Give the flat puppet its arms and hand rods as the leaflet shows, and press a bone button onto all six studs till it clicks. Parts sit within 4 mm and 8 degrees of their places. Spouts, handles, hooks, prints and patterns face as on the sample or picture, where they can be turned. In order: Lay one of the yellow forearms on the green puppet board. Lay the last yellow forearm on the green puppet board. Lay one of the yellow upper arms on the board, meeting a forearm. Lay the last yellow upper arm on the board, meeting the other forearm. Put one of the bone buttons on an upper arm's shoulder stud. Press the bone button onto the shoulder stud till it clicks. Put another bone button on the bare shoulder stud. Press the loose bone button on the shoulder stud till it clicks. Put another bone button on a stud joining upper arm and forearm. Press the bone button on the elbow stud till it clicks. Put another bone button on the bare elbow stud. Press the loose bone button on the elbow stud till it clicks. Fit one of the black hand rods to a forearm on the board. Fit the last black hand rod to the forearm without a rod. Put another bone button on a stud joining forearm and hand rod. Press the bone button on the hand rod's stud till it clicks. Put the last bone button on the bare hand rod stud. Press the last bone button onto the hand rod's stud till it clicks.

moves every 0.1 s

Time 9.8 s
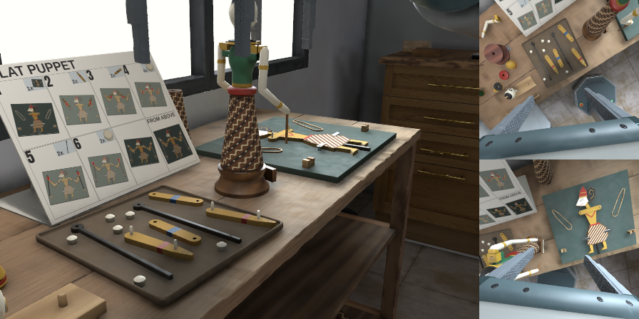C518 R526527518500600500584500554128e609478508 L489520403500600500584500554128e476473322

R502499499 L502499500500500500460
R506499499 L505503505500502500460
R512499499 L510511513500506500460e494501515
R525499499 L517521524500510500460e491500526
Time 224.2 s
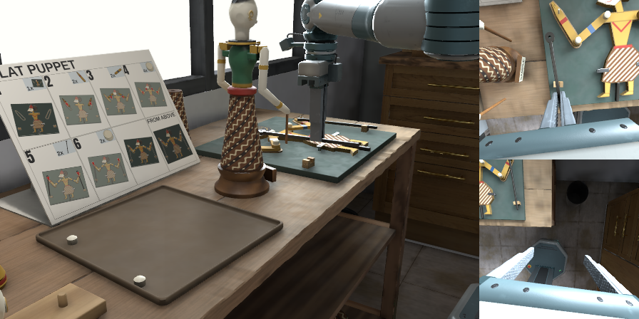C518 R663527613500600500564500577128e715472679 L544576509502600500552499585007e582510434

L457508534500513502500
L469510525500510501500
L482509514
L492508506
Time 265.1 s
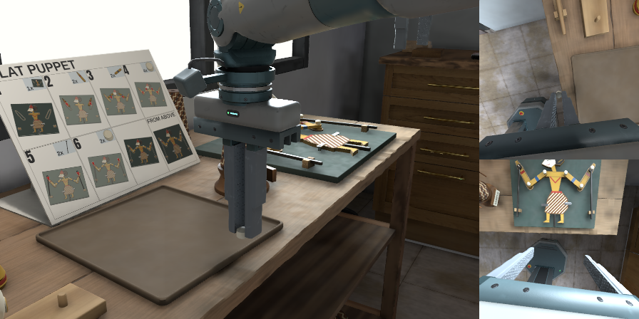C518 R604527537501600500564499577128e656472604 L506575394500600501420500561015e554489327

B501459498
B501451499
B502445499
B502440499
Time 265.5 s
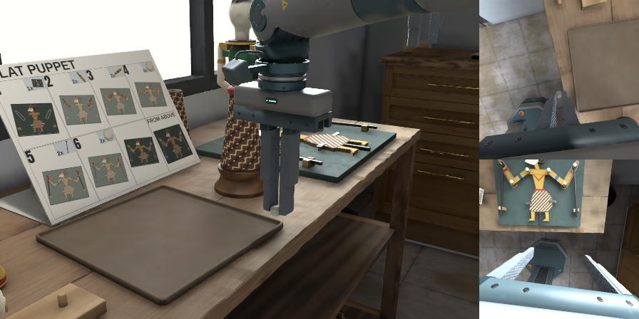C518 R617527554500600500564500577128e669472621 L519574412500600500421500561015e566489343

B502436498
B502433498
B502433498
B502433499
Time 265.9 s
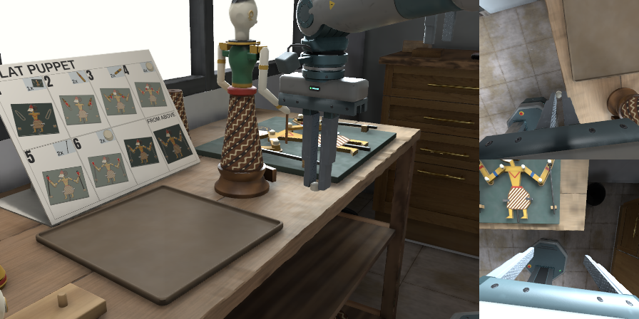C518 R636527578500600500565500576128e688472643 L536574436500600500421500561015e584489367

B502435499
B502438498
B501443498
B501449499
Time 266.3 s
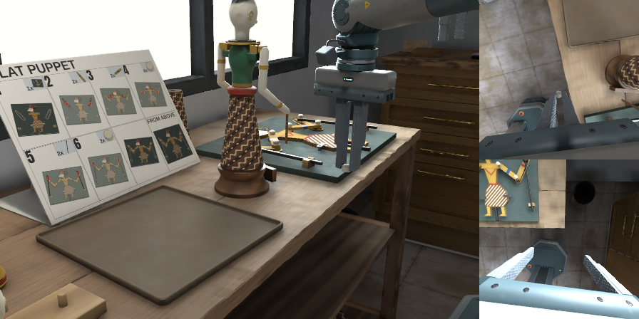C518 R654527599500600500565500576128e706472665 L553574458500600500421500562015e601489389

B501456499
B501463499
B501472499
B501482500
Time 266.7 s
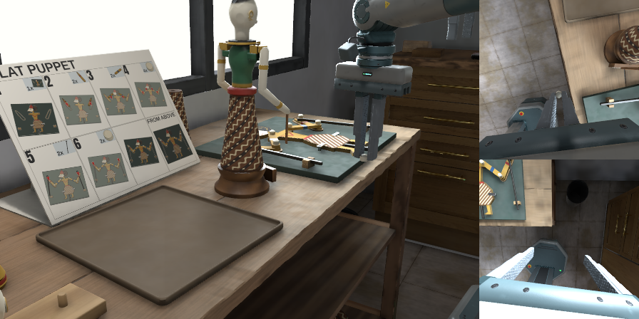C518 R665527613500600500565500576128e717472678 L564574471500600500422500562015e611489402

B500491500
hold
hold
hold
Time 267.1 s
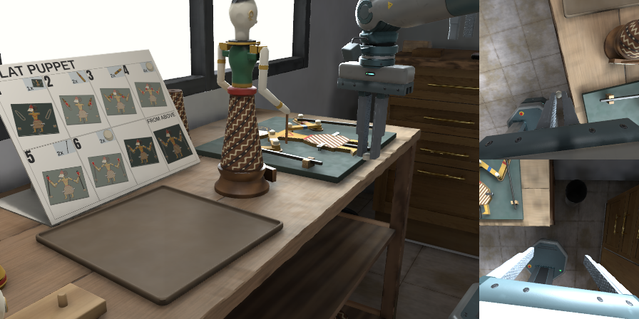C518 R666527614500600500565500576128e718472679 L565574473500600500422500562015e612489404

hold
hold
hold
hold
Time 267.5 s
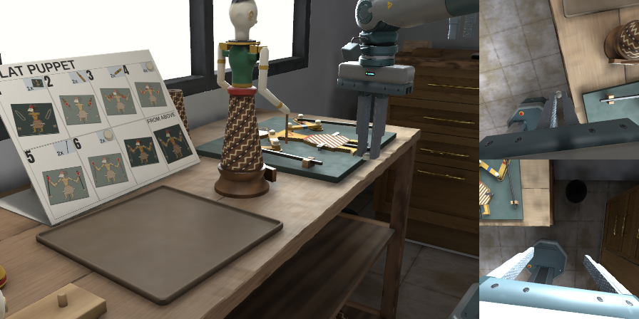C518 R666527614500600500565500576128e718472680 L565574473500600500422500562015e612489404

hold
L492499510
L482499522
L471499535
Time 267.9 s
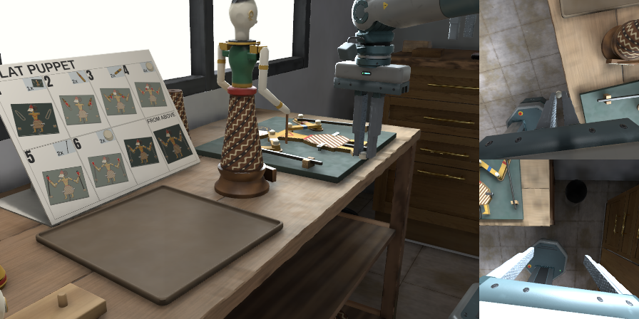C518 R666527614500600500565500576128e718472680 L563574475500600500422500562015e609492406

L463499544
L458499549
L456499551500499501500
L456499551
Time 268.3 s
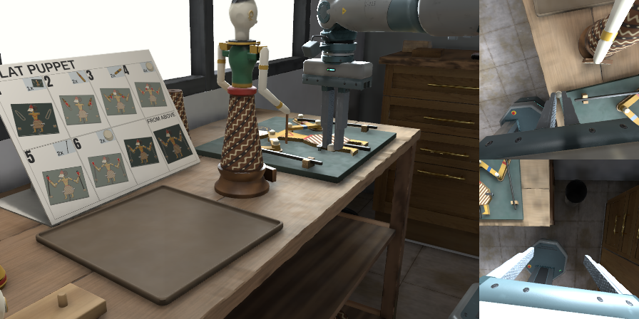C518 R666527614500600500565500576128e718472680 L549574491501600500421501562015e594504419

L456499552
L456498552e462526560
L456499552
L455498552500499501500
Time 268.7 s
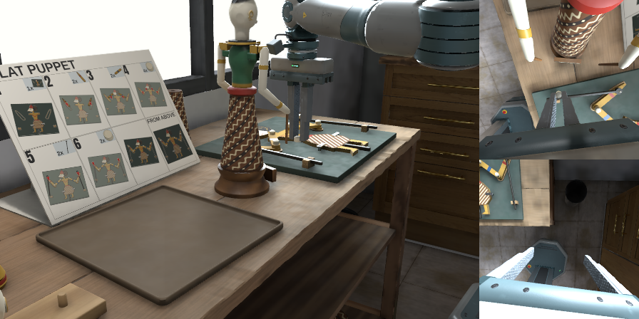C518 R666527614500600500565500576128e718472679 L534575508501600500421501561015e581514438

L455498552
L455499552
L456499551
L457500550
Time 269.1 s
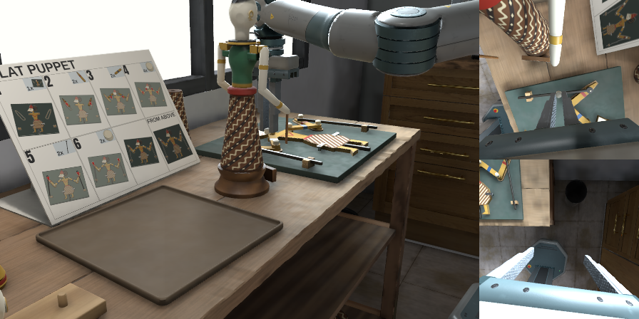C518 R666527614500600500565500576128e718472679 L520575523502600500420501561015e572518461

L459500547
L465500539
L474500530
L484502517
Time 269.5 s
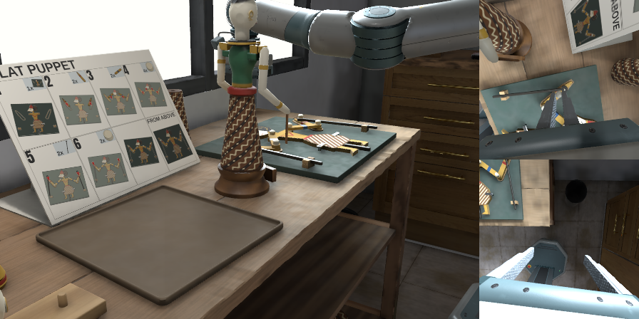C518 R666527614500600500565500576128e718472679 L506575540501600500420501561015e568517483

L493504508
L498504502
L500504500
hold
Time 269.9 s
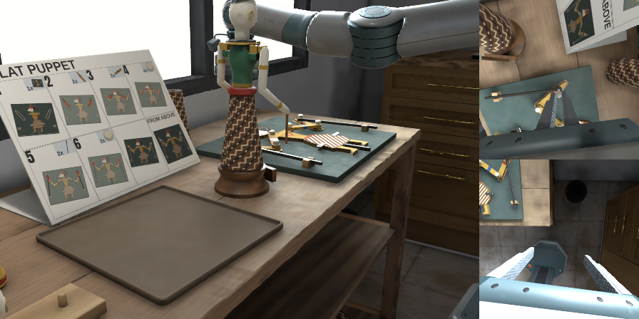C518 R666527614500600500565500576128e718472679 L503577542500600500420500561015e568518486

L501501500
L502500500
hold
hold
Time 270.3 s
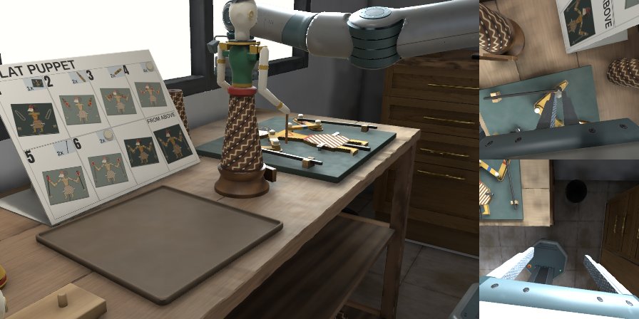C518 R666527614500600500565500576128e718472679 L503578542500600500420500561015e568518486

L501499499
hold
hold
hold
L503505501500499500500
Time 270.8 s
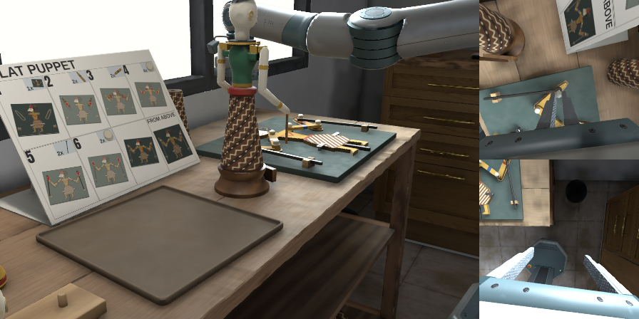C518 R666527614500600500565500576128e718472679 L503578542500600500420500561015e568518486

L503511502e501503504
L503516502
L502515501
L502513500
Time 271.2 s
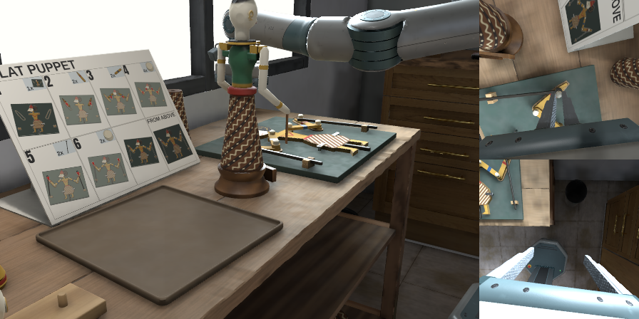C518 R666527614500600500565500576128e718472679 L504583542500600500420500560015e568520486

L502510500
L502509500
L502507500
L501504500
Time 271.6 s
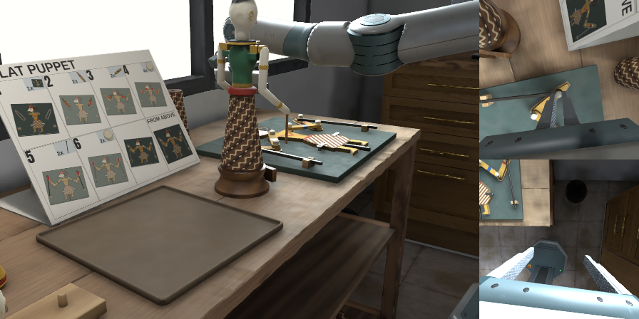C518 R666527614500600500565500576128e718472679 L504586542500600500420500560015e569521486

L501502500500500501510
L501502500500500500509
hold
L501499500500500500500
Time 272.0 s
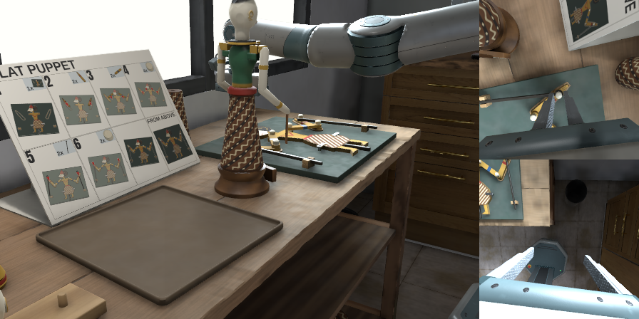C518 R666527614500600500565500576128e718472679 L504587542500600500420500560024e569522487

L501496500
L500490498
L499485496
L499486496
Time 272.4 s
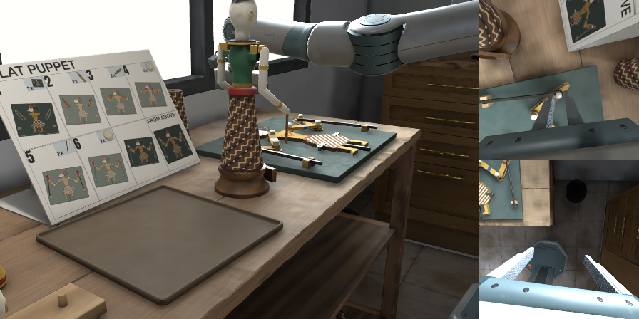C518 R666527614500600500565500576128e718472679 L503585542500600500420500560024e569521486

hold
hold
hold
L501498500500500500476
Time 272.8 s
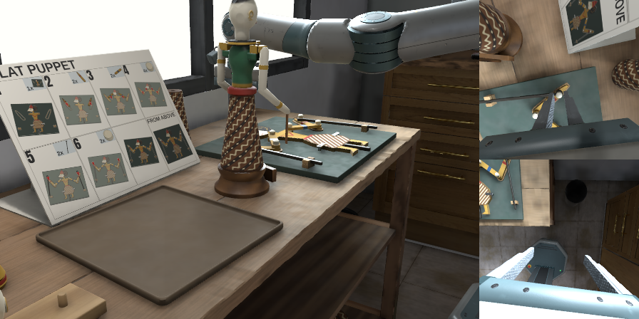C518 R666527614500600500565500576128e718472679 L503583541500600500420500560024e568520486

hold
hold
L502498500
L502500500
L502502500
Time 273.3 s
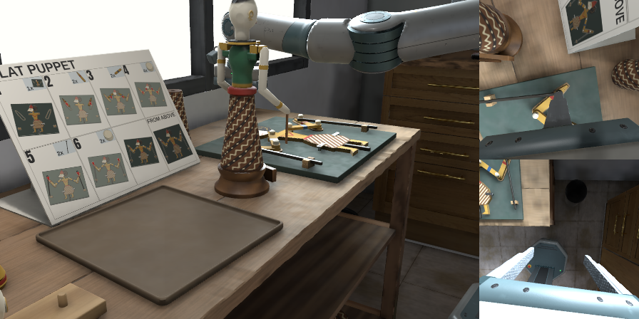C518 R666527614500600500565500576128e718472679 L503583541500600500420500560000e568520486

L502506500
L501510500
L502513500
L502518500
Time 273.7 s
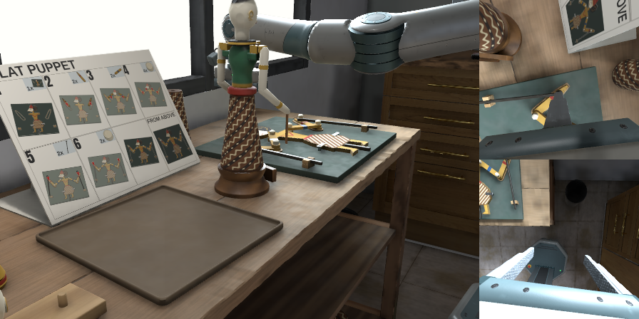C518 R666527614500600500565500576128e718472679 L503584541500600501420499560000e569521486

L502520500
L501520499
L501520499
hold
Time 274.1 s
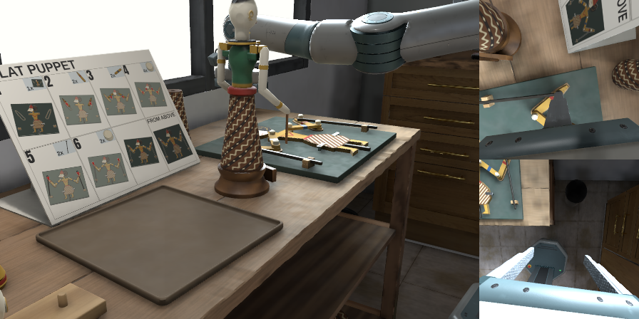C518 R667527614500600500565500576128e718472680 L503585541499600501420499560000e569521487

hold
L502509499
L502500499
L502497499
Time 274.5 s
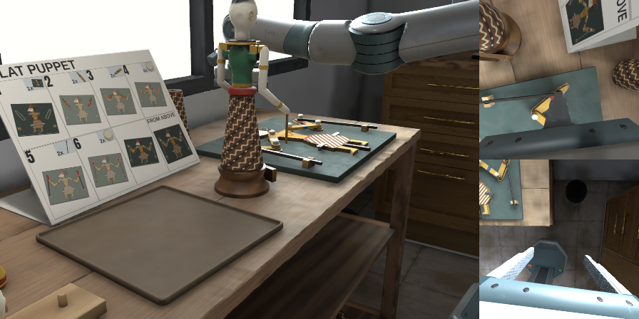C518 R666527614500600500565500576128e718472680 L503585541500600500420500560000e569521487

L502496499500500500524
hold
hold
hold
